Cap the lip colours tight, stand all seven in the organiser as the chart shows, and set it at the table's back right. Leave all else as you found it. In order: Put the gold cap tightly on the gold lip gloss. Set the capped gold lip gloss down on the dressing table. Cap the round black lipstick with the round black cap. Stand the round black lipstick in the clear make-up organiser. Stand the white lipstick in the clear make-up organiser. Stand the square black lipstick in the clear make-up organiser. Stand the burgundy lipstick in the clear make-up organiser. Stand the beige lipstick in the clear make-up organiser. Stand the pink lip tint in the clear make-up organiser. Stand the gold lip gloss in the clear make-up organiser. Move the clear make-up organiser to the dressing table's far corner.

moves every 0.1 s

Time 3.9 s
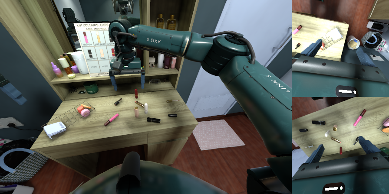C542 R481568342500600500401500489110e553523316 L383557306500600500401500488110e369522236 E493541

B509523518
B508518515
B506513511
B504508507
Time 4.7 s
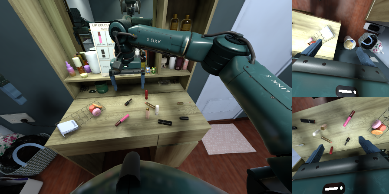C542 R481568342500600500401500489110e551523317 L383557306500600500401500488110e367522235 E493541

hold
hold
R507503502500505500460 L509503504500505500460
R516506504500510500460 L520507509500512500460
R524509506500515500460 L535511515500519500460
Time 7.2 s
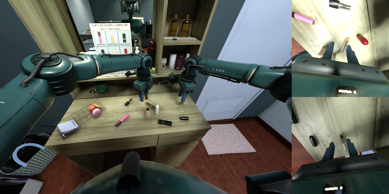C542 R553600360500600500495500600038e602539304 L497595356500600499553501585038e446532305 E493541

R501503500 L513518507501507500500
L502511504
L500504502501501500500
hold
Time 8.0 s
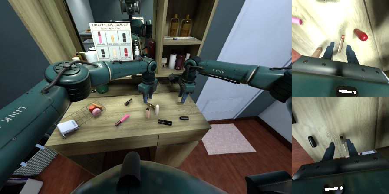C542 R554601360500600500496500600038e603539303 L502601358500600500562500578038e451535305 E493541

hold
R504508503500498500492 L502508502500499500492
R508516505500496500500 L504517504
R507521504500496500500 L504521503500499499500
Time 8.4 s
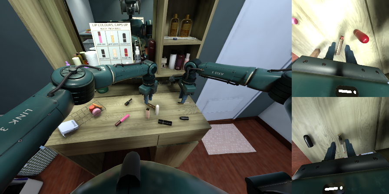C542 R556604361500600500493500600030e603540304 L503605359500600500561500579030e453538305 E493541

R504519502 L502518501
R502516501500499500500 L500516501
R501514500 L501514500
R500509500 L501509500
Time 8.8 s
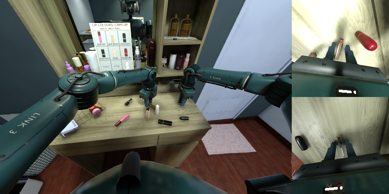C542 R557612362500600500491500600030e602543304 L503612359501600500561500579030e454543304 E493541

hold
hold
R500500500500500500470 L500500500500500500470
hold
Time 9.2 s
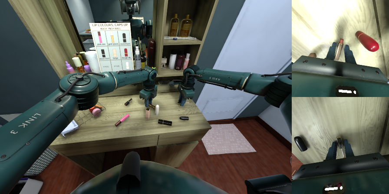C542 R557612362500600500491500600020e602543304 L503613360501600500561500579022e454543304 E493541

hold
hold
hold
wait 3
R500492500 L500489500
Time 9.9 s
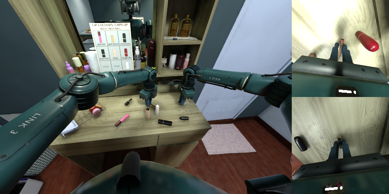C542 R557612362500600500491500600013e602543304 L503613360501600500561500579013e454543304 E493541

R499484499500499501500 L500478499499498500500
R495477496499497505500 L498473496497488499500e494482500
R490475492498494509500 L495475491495476497500
R484474489498492514500 L494480489493470496500
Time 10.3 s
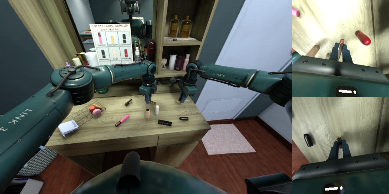C542 R555605360493600499486500599013e604541302 L503604358503600497546501589013e451538305 E493541

R481475485497490517500 L494485487492468496500
R479475484497488520500 L495487487491468497500e483491500
R478477482496487521500e510503492 L495487488491468498500
R478478482496487522500e509502492 L495487488490468499500
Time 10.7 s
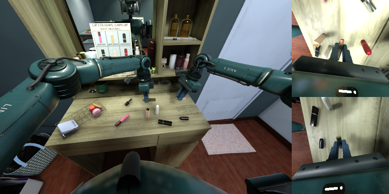C542 R547595355471595493472499596013e609541298 L501598353510599489507510599013e443533305 E493541

R478476483497488522500e507505493 L494487487489468499500
R478477482497487521500e505506495 L494488487488468500500
R479477481496487521500 L494488488488468501500
R479476481496487521500 L494487488488468501500
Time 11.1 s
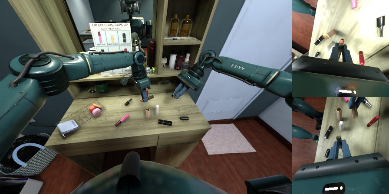C542 R537584346443579479454491588013e611543296 L498592347519596480457527586013e436530304 E493541

R480476481496487522500 L494487487487469502500
R480475481496487522500 L494487487486469502500e486493498
R480476482496488522500 L495487488485470503500e488492497
R481475482497487521500 L494487488485470504500e488492497
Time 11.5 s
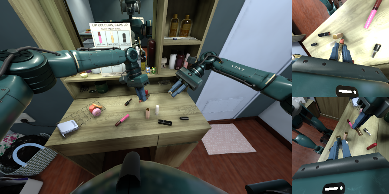C542 R528574338426556463444478580013e611547296 L496586342527592472424539552013e430527303 E493541

R482475481497487521500 L494487488484470505500e488492496
R482475481497487521500 L494487488484471505500
R482475481496487522500 L495486488483472506500
R483474481496487522500 L495487487482472506500
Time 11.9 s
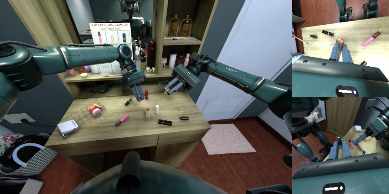C542 R520563330421530446438463569013e607552299 L493580337534587464408539505013e424524301 E493541

R484475481496487521500 L494487488482472507500e485501496
R484475482497488521500 L494487488481473508500e485507497
R484475482496488521500 L494487488481474508500e485507497
R484476482496487521500 L494486488480474509500e485509497
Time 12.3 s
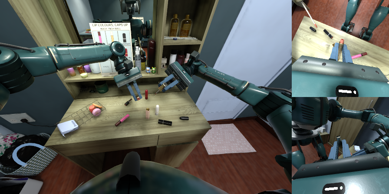C542 R513552322427503431441447560013e601558302 L491575331541580456412524460013e418526300 E493541

R484478483497487521500 L494486488480474509500e484509496
R485483487497489519500 L494487488479475510500e486508496
R486489490498491515500 L495487488479476510500e486511496
R486499496499495509500 L496488490482480509500
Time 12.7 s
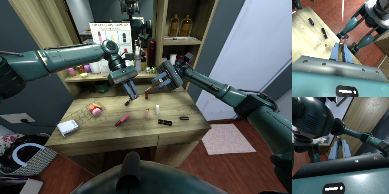C542 R507545316442483421447434553013e591564307 L488569326548572450432495427013e412529298 E493541

R488505501499498504500 L496491492486485507500e491506497
R493506502 L498495496491491504500e494507498
Le498507500
L500500500
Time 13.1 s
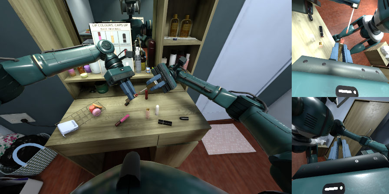C542 R503547317444480420449432553013e587566308 L487567324551568448444480420013e409532297 E493541

hold
hold
hold
R497506503501500499500
R494512506501501498500
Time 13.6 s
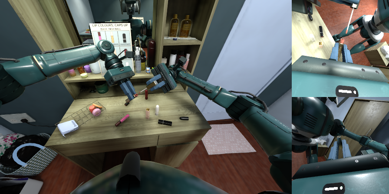C542 R503547317443481420448432553013e587566308 L487567324551568448444480420013e409532297 E493541

R492513506501501499500
R491512505
R488513505
R486516507
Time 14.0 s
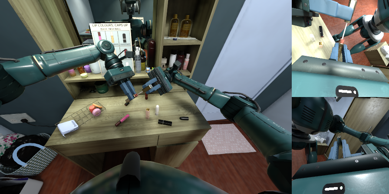C542 R499553319443482420448432552013e582568309 L487567324551568448444480420013e409532297 E493541

R486515506
R489511504
R494506502
R498503501
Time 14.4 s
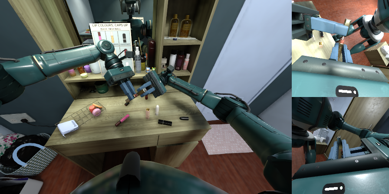C542 R495558321443482420448432552013e577570310 L487567324551568448444480420013e409532297 E493541

hold
hold
hold
R500500501
hold
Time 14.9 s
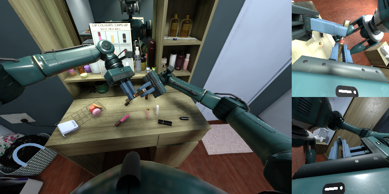C542 R494558322443482420448432553013e577570311 L487567324551568448444480420013e409532297 E493541

R499500500
hold
hold
hold
R499502501500501499500
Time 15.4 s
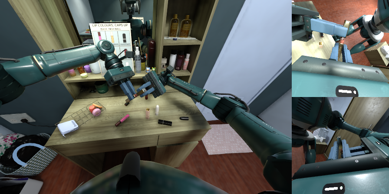C542 R494558322443482420448432553013e577570311 L487567324551568448444480420013e409532297 E493541

R498504502499502499500e502497501
R497505503e500498501
R496504503e497500501
R496504502e496501501
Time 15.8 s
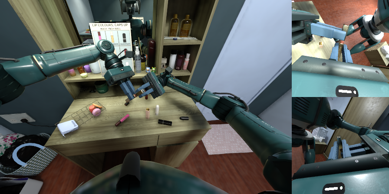C542 R493560323441481421449433554013e576569311 L487567324551568448444480420013e409532297 E493541

R496504502e496501501
R497503502e497501500
hold
R501500500
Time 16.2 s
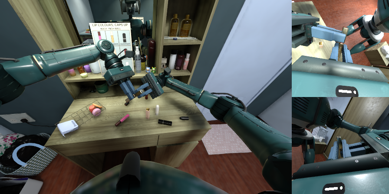C542 R492560323442481421449433554013e575569311 L487567324551568448444481420013e409532297 E493541

hold
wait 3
L500500500
R500501501501500499519
hold
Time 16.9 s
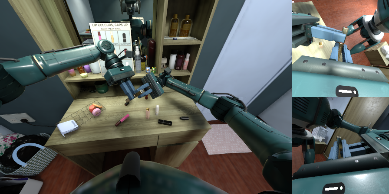C542 R492561323441482421449433554016e575569311 L487567324551568448444481420013e409532297 E493541

hold
hold
hold
hold
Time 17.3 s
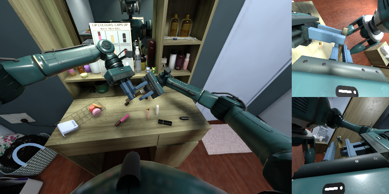C542 R492561323441482421448433553032e575569311 L487567324551568448444480420013e409532297 E493541

R501500500501502498500
R501500500505508494500
R500500500510514489500
R500500500515519485500 L500500500
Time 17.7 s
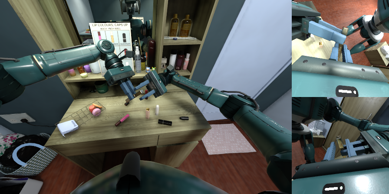C542 R492561323430497429448434554032e582566310 L487566324551568448444480420013e409532297 E493541

R501500500517521483500
R501500501517522483500
R501501501517522482500
R501501501517522482500
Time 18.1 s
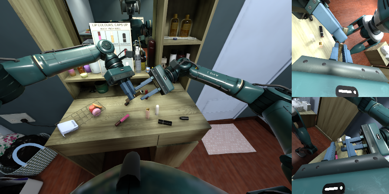C542 R492561323415533458448434554032e599555305 L487567324551568448444480420013e409532297 E493541

R501500501517522482500e524460488
R501501501517522482500
R501501501517522482500
R501501501517522482500
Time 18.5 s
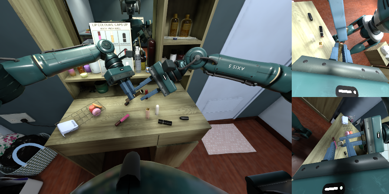C542 R493561324419558492448434554032e607538300 L487566324551568448444480420013e409532297 E493541

R502500501517521483500
R502500501514519485500
R502500502511515489467
hold
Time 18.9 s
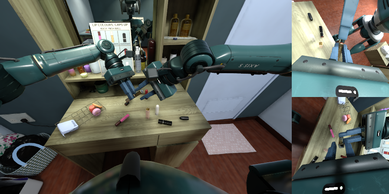C542 R493561324435571526448433554027e604523300 L487566324551568448444480420013e409532297 E493541

hold
R501501500500501499500
hold
hold
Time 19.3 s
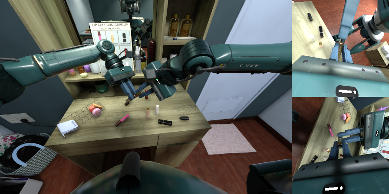C542 R493560324436571529449433553013e603522300 L488567324551568447443481420013e409532297 E493541

hold
hold
R501502500485516505500
R501502500471532512500
R501502500465539514500e500499500
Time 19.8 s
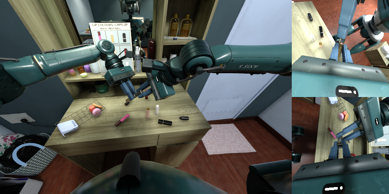C542 R493560324436571529476446580013e603522300 L488567324551568448443481420013e409532297 E493541

R501501500464539514500
R500501501464540514500
R501501501465540514500
R501501501465540514500
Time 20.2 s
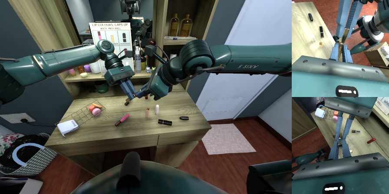C542 R493560324436571528528488595013e603523301 L488566324552568448444481420013e409532297 E493541

R501501501465540514500e498500501
R501501501465540514500
R501501502465540514500
R501501502465540514500e499500501
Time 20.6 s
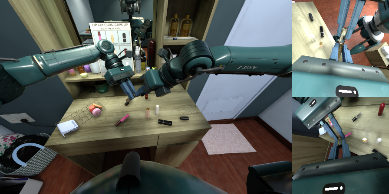C542 R493560324435571528573546551013e603524301 L488567325552568448444481419013e409532297 E493541

R502501502464540513500
R502502502465540513500
R502502502465540513500e498500501
R502502503464540513500
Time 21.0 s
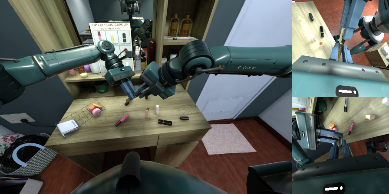C542 R492560324435571528567570477013e603524301 L488567325552568448445480419013e409532297 E493541

R503502503464540513500
R503502502464541513500e500499500
R503503502466539512500
R503503502475529509500
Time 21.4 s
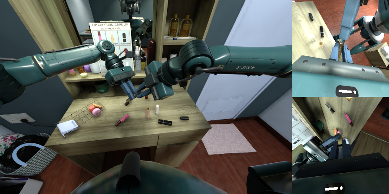C542 R492560324435571528524554419013e603525301 L488567324552568448445480419013e409532298 E493541

R503503502484518505520
R503503502492509501500
hold
hold
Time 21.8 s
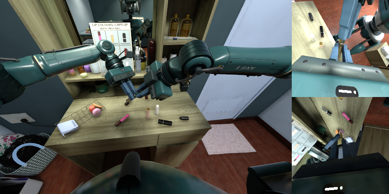C542 R493561324436571528513546412018e603525302 L488567324551568448444480419013e409532297 E493541

hold
R501500500
hold
hold
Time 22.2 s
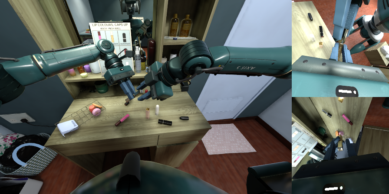C542 R493561324436572528513546412033e603525301 L487566324551568448444480420013e409532297 E493541

R500499500502498499500
R500499500514485494500
R500500500526470489500
R500500500532463486500e500496499
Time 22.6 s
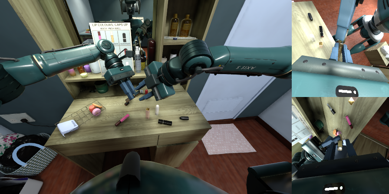C542 R493561324436572528541562434033e603525301 L487566324551568448444480420013e409532297 E493541

R500500500534461485500
R499500500535461485500
R500501500534461485500
R500500500534461485500e500497499
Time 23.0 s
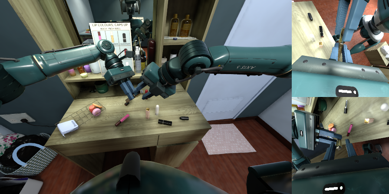C542 R493561324437572528576565502033e602524301 L487567324551568448444480420013e409532297 E493541

R500499500534461486500
R500500500534461486500
R500500500534462485500e499497500
R500500500535462485500
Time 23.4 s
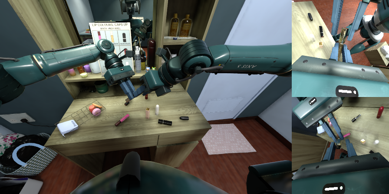C542 R493561324437572528569536563033e602523301 L487566324551568448444480420013e409532297 E493541

R500500500534461485500
R501500500534461485500
R500500500534461486500e499498499
R500500500534461486500
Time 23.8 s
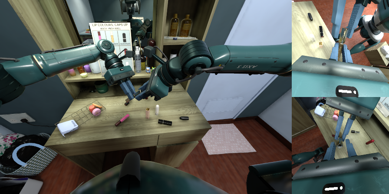C542 R493561324436572528517477596033e603523301 L487566324551568448444480420013e409532297 E493541

R500500500532464486500
R500500500520477491500
hold
hold
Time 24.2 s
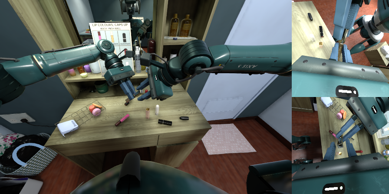C542 R493561324436572528487454588033e603523301 L487566324551568448444480420013e409532297 E493541

R500500500500500500467
hold
hold
hold
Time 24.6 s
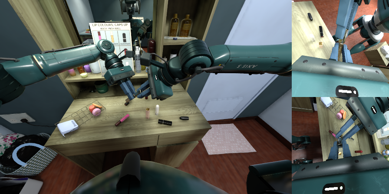C542 R493561324436572528487454588014e603523301 L487566324551568447444480420013e409532297 E493541

hold
hold
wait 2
R500500500487515506500e500498499
R500500500473530511500
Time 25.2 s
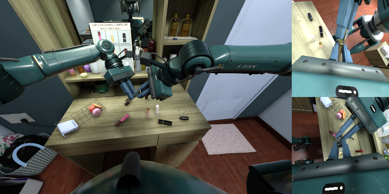C542 R493561324436572528496460592013e603522301 L487566324551568448444480420013e409532297 E493541

R500500500467537514500
R500500501467537514500
R500500501468537514500e500499500
R500500501467538514500
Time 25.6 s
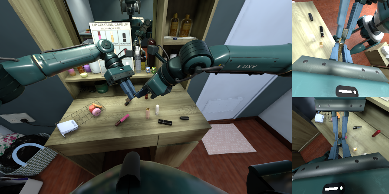C542 R493561324436572527548510587013e603523301 L487566325551568448444481419013e409532297 E493541

R501500502467538514500
R501501502467538513500
R501501503467539513500
R502501503467539513500e499499500
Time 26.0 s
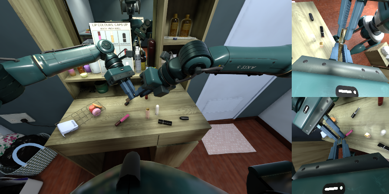C542 R492561324435571527576556535013e602524301 L488566325552568448444481419013e409532297 E493541

R502501503468538512500
R503501503469537511500
R503502504476529508500
R503502504484520505500
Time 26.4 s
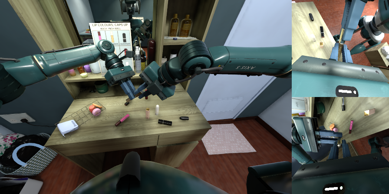C542 R492561323435571527567570476013e602525302 L488567325552568448445481419013e409532297 E493541

R504502504489515503500
R504502503490514502500
R504502503489514502500
R504503504490513502500
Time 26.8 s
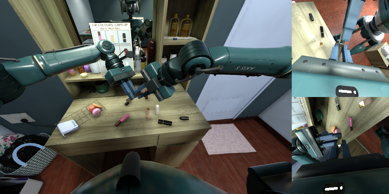C542 R492560323435571527554569451013e602525302 L488567325552568448444481419013e409532297 E493541

R504503504492510501500
R500500500501499500500 L500500500500500500500
hold
hold
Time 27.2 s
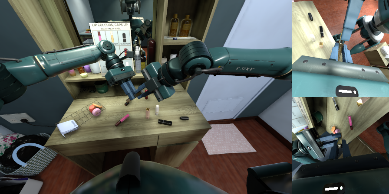C542 R492561323434570527550567445013e602526302 L488567324551568447444480420013e410532298 E493541

hold
hold
L500500500500500500523
hold
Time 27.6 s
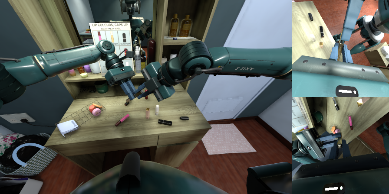C542 R492560323434570527550567446013e602526302 L488567324551568448444480419014e409532298 E493541

hold
hold
L500499501
L496494505
